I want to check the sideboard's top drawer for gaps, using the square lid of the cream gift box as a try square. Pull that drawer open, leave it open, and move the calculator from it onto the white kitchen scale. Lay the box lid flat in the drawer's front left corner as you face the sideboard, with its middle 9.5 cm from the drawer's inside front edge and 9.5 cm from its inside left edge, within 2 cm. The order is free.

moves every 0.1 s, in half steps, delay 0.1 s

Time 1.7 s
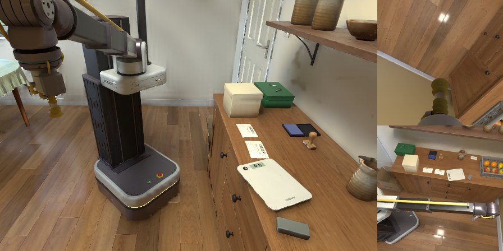C531 R439556346500600500566500575040e437514370

hold
R509508505501502497500
R521522515503504492500
R539540528507506486500
R556556538509508479500
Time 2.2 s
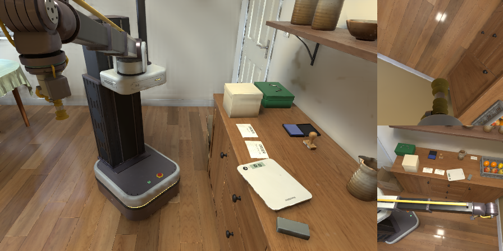C531 R443560349505600502568495573040e439518371

R568570546511510474500
R572576551513510473500
R574576552514512471500
R576576552514512471500
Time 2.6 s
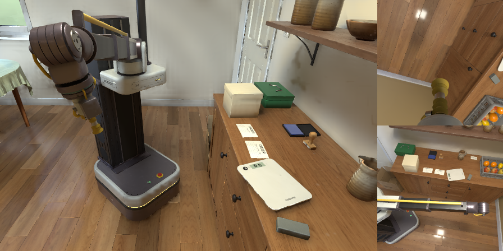C531 R458575359523597510570476567040e443533378

R574576550514512471500
R574576550514512471500
R574576550513514469500
R574576550513514469500
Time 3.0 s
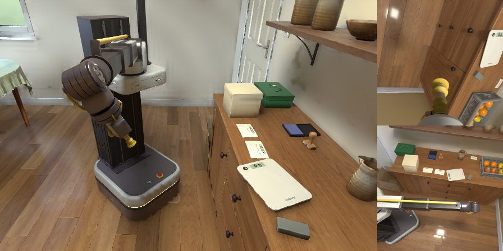C531 R473590369544588517569455557040e448550386

R574576550513512469500
R574576550514512471500
R574576550514512471500
R574576550513512469500
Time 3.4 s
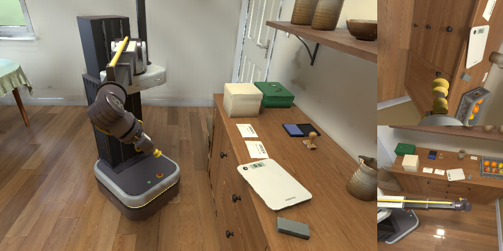C531 R490608381565573521561434544040e453570395

R574576550513512469500
R574576552515514468500
R574574550516514470500
R576574550514512471500
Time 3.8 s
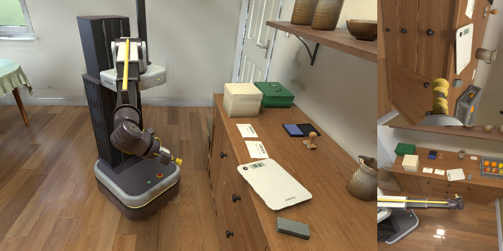C531 R503622391579557521550419532040e459591405

R577574547513512469500
R579574548513512469500
R580574546514512471500
R582572545512512471500
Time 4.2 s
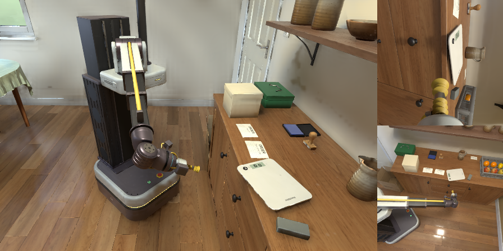C531 R519637401591537519534408520040e468612415

R583572542512512471500
R587570541514512471500
R589566536514512471500
R592564532514512471500
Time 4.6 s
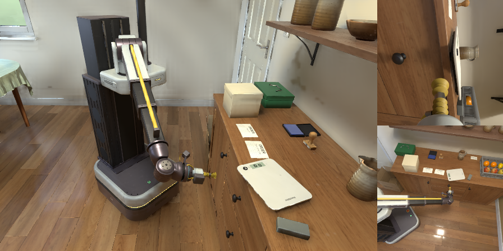C531 R536651409598516513515402508040e480634424

R592554526511512474500
R590540516509510479460
R575522509506506487500
R553510505504502494500
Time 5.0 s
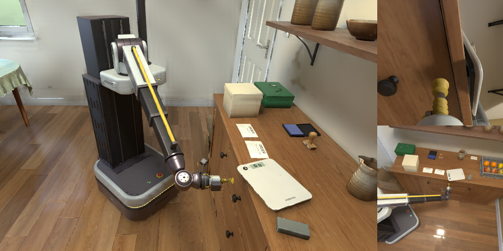C531 R554660413600501507501400501040e495648430

R535500501
R526498500
R517500500
R509500501
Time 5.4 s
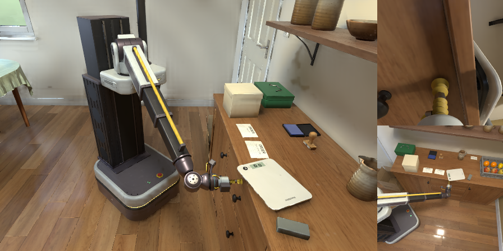C531 R560660414600500507500400500000e500649430

hold
hold
R496500500
R489500500
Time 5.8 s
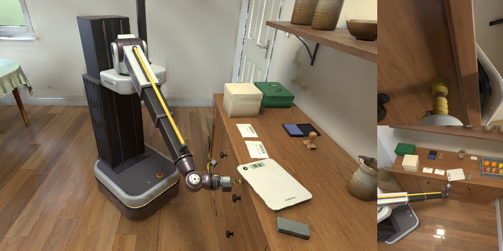C531 R561660414600500507500400500000e501649430

R482500498
R476500499
R468500500
R458500497
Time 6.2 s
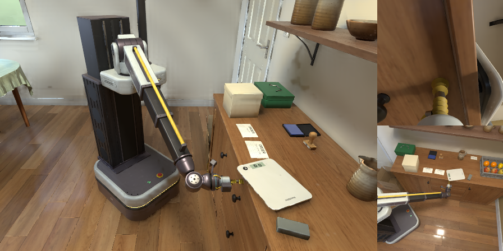C531 R560660414600500507500400500000e500649430

R444498494
R424498493
R426498499
R420500499
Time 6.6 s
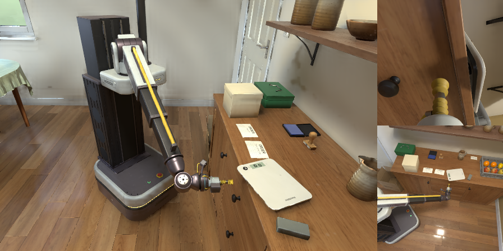C531 R546660412600500506500400500000e488649429

R416500499
R411502499
R409500497
R406500496
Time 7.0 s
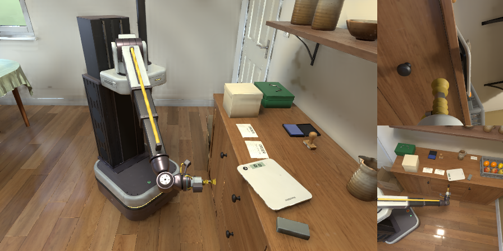C531 R528660412600500507500400500000e472648429

R406500496
R405500494
R405500494
R408498496
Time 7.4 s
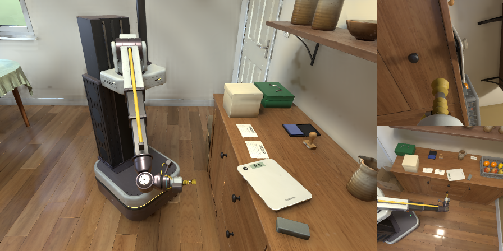C531 R509660411600500507500400500000e455648429

R408500496
R408500496
R408500496
R406500496
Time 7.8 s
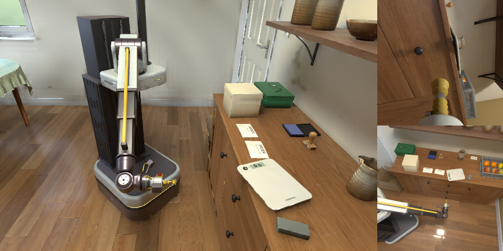C531 R490660409600500507500400500000e439648428

R408500496
R408500496
R412500496
R430500498
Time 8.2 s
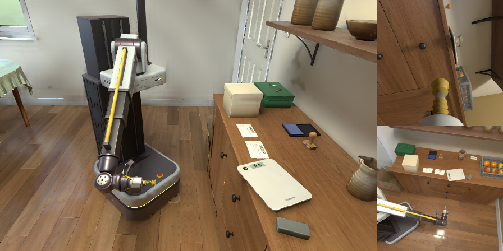C531 R469660408600500507500400500000e423648427

R448500499
R471500498
hold
R500500500
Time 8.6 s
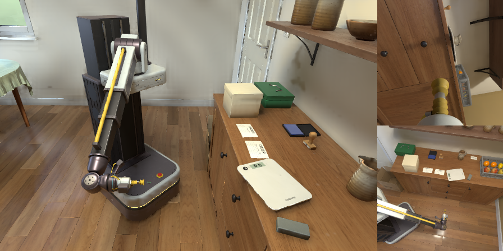C531 R464660408600500507500400500000e416648426

hold
hold
R519500499500500500540
R541500501
R570502502
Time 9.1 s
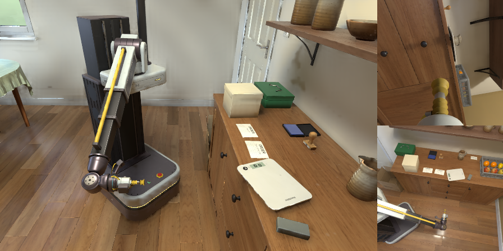C531 R466660408600500507500400500000e420648427

R591502503
R604502502
R611502503
R611502503
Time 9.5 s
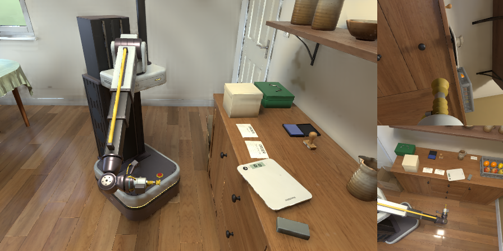C531 R485660409600500507500400500040e437648427

R611502503
R611500503500502500500
R614500504
R611502503
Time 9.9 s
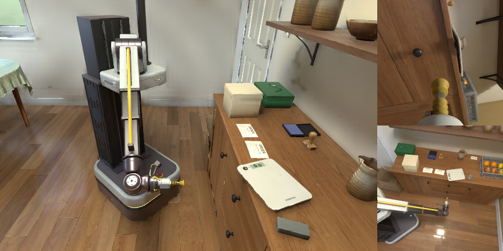C531 R508661410600500506500400500040e457649428

R611502503
R611502503
R611502503
R608502502
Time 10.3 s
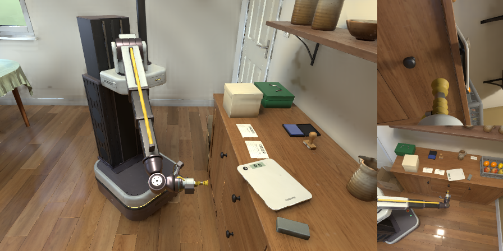C531 R531661411600500506500400500040e477650429

R607500503
R597500505
R581502504500500500460
R559500502
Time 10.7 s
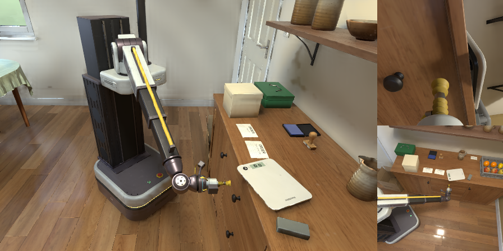C531 R552661412600500506500400500040e495650429

R539500500
R527498502
R520500501
R511500500
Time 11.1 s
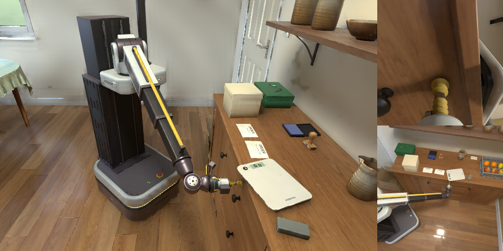C531 R560661413600500506500400500000e501650429

R506500500
hold
R504500499
hold
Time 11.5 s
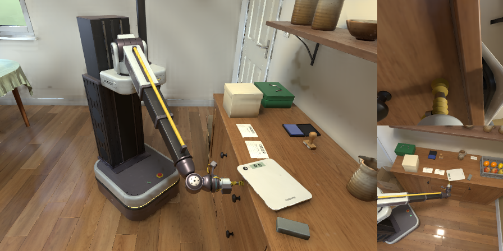C531 R560661413600500506500400500000e501650429

hold
R502500499
R499500498
R497500499
R496500500
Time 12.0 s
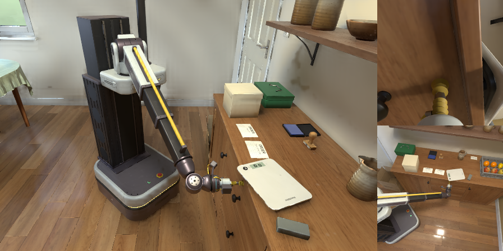C531 R560661413600500506500400500000e501650429

R494500500
R493500498
R491500499
R489500500
R485500500
R482500498
R480500499
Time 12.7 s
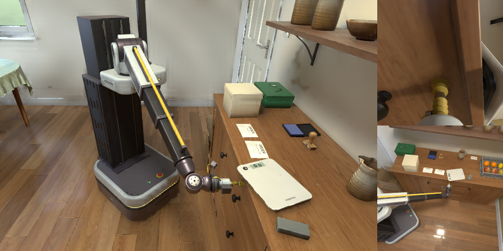C531 R560661413600500506500400500000e501650429

R478500498
R476500499
R471500498
R469498497
R468498495
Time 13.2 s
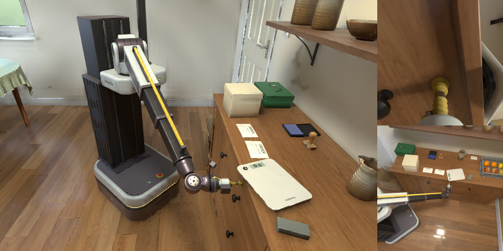C531 R559662413600500506500400500000e499650429

R471498497
R491500504
R496500506
R495500504
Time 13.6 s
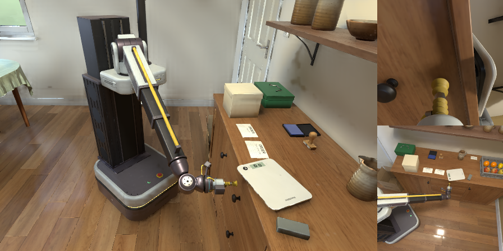C531 R554661412600500506500400500000e495650429

R496500501
R496500500
R493500498
hold
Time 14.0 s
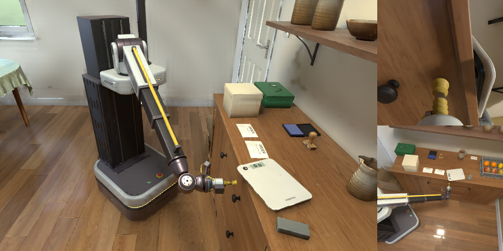C531 R553661412600500506500400500000e495650429

R495500498
hold
hold
R500500500
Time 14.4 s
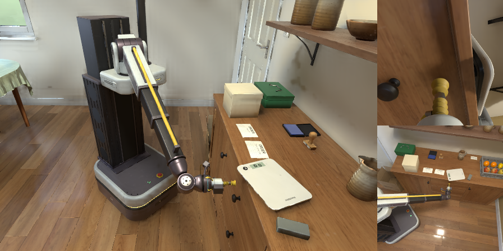C531 R553661412600500506500400500000e494650429

R500502500
R500510500e503510501
R500526500e500526500
R500542500e500542500
R500544500e500544500
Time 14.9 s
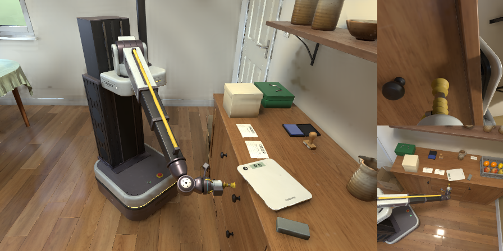C531 R553666412600500506500400500000e494655429

R500538500e500538500
R500520500e501522502
hold
hold
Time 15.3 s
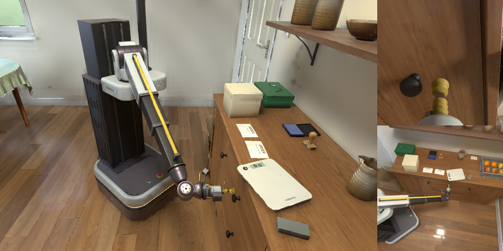C531 R553671412600500506500400500000e494660429

R506504500500500506540
R513508499499500513500
R520510503499500520500
R523512504499500524500
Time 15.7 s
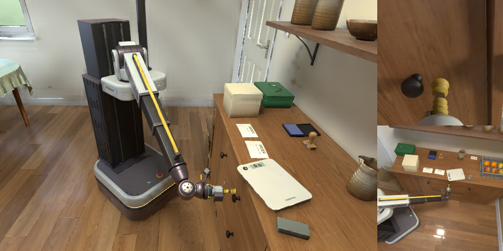C531 R555673412600508506508400500040e496658429

R525514503499500524500
R520516503498500518500
R513518501
R506516500500500504500
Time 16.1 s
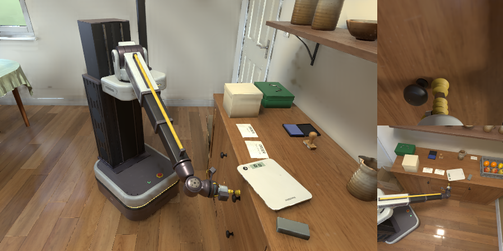C531 R559676413598520506520402502040e500655430

R502514499
R501510502
R501506502
hold
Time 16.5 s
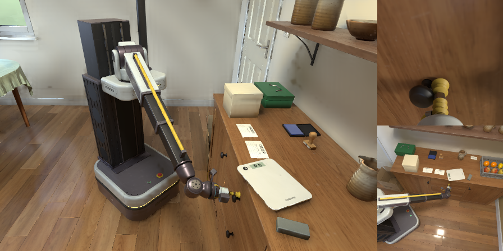C531 R559678413598521506521402501040e501657430

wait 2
R503502501
R504504500500500500460
R506504500
R506506500
R504506500
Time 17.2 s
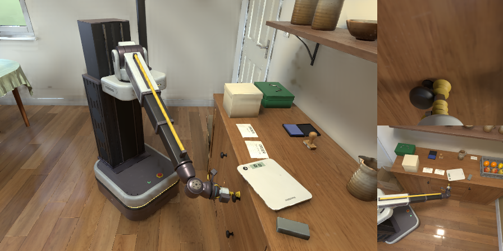C531 R560678413598521506521402502000e502657430

R503508501
hold
hold
R503500501500500500540
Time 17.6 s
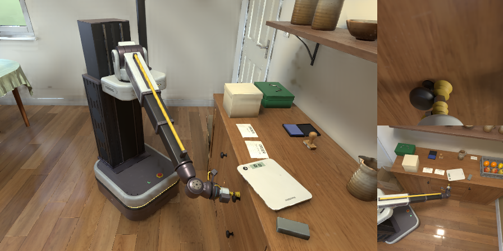C531 R560678413598521506521402502000e502657430

R503496501
R506494500501500497500
R506496500
R506500500
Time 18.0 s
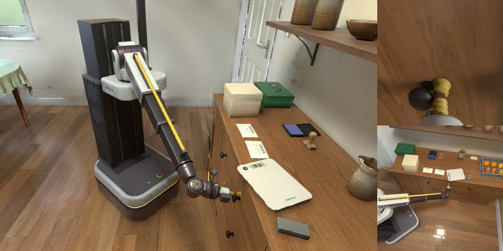C531 R561677413598521506521402501040e502656430

R504506500500500500460
R503508501
R501508502
R500506500
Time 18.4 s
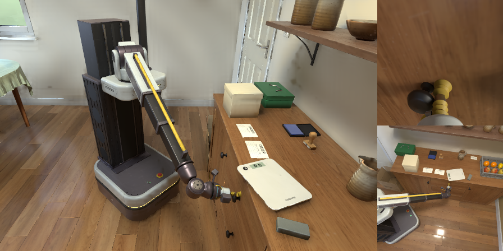C531 R561678413598521506521402501000e502657430

R498510501
hold
hold
R498512501
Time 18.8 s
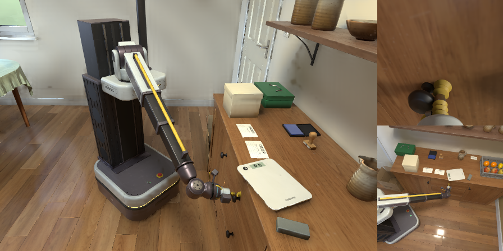C531 R561678413598520506520402501000e503658429

R498514501
R496516500
R494518500
R489520500
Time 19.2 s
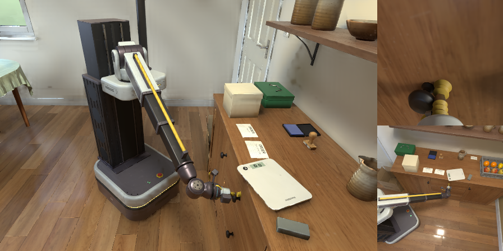C531 R561678413598521506521402501000e503658429

R487520501
R483520500
R478520500
R476520499
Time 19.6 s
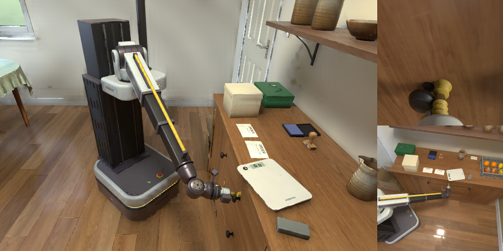C531 R561678413597521506521402501000e502657429

R474520500
R471520498
R471520498
R470520499
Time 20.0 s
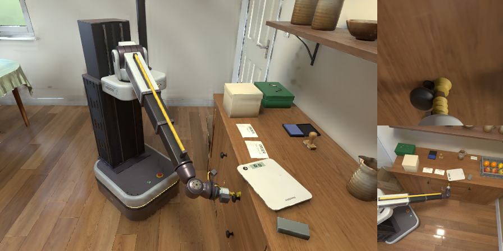C531 R559678413597521506521402501000e501657429

hold
hold
hold
R480520499
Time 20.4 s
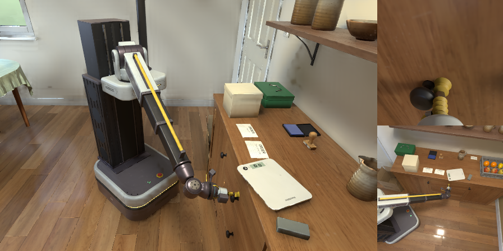C531 R558678413597521506521402501000e500657429

R483520500
hold
R499502498500500500500
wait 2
R499502496
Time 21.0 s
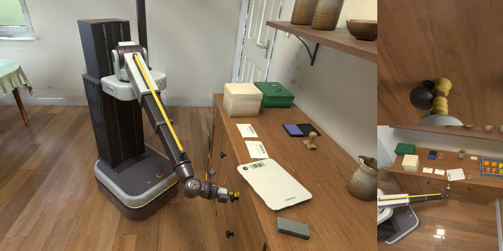C531 R558678413597522506522402501000e500657429

R499502498
R499504498
R497508499501500497500
R495510498
